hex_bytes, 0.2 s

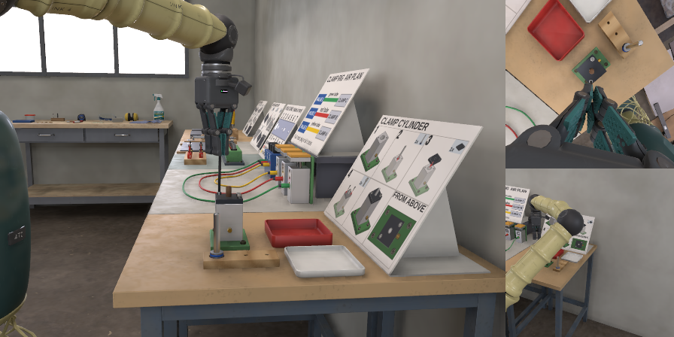R -76 112 965, 0 100 0, -79 0 -61, 4. Camera 315, 0 16 99, 100 -1 0

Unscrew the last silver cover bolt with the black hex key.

7F58168067EC7F35E4FFF
